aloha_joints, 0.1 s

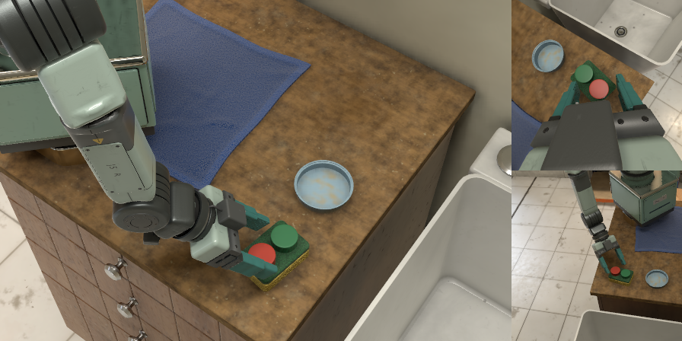R joints -13 55 10 126 -66 -35 -6, 331 255 73, 1 68 -73, 100 -2 0, 69. Camera 930 167 1137, -56 8 -82, 15 99 -1
[-0.225, 0.965, 0.179, 2.196, -1.143, -0.613, -0.100, 0.74]

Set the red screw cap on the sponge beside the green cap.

[-0.156, 0.844, 0.200, 2.264, -1.261, -0.591, -0.002, 1.00]
